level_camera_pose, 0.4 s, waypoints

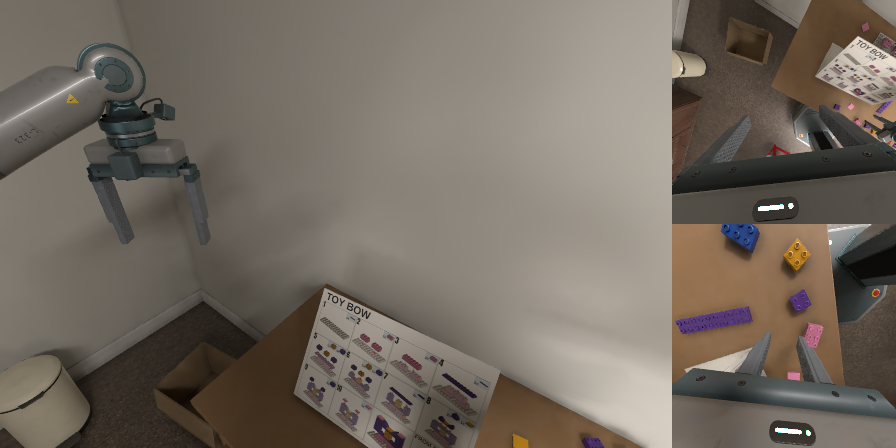R 200 750 169, -2 100 3, -88 0 -48, 48. L -303 290 458, 0 100 0, 100 0 -2, 128. Base. Camera 1568, 0 50 86, 100 0 0
R550687292498600503412500452048 L424572364500600500600500498128 B500500500

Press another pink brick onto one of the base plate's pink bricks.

R537689286499600500411499454048
